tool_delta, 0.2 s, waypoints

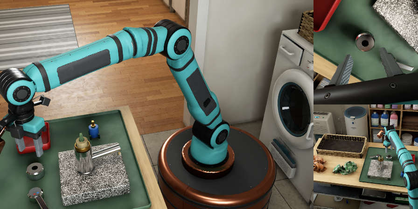R -380 749 844, -1 100 0, 93 1 -36, 55. Camera 1712, 0 57 82, 100 -1 0

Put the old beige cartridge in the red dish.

R504512446500500525495
